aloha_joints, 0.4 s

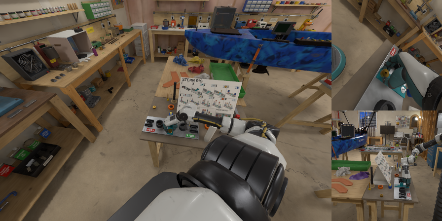R joints -21 60 115 74 -50 -33, 345 -354 899, 0 0 -100, 69 73 0, 18, tips 12 29 123, 24 61 125, 8 61 125, -10 41 57, -22 41 52. Torso joints 444. Base. Head -41 47. Camera 51 -58 1546, 51 -45 -73, -66 -75 0
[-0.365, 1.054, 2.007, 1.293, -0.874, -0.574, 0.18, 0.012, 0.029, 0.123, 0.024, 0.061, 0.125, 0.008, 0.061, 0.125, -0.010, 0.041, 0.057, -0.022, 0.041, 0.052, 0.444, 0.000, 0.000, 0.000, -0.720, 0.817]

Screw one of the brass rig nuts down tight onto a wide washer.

[-0.441, 1.068, 2.059, 1.133, -0.775, -0.330, 0.02, 0.021, 0.058, 0.111, 0.021, 0.045, 0.119, 0.005, 0.043, 0.116, -0.011, 0.042, 0.056, -0.021, 0.041, 0.051, 0.444, 0.000, 0.000, 0.000, -0.717, 0.818]
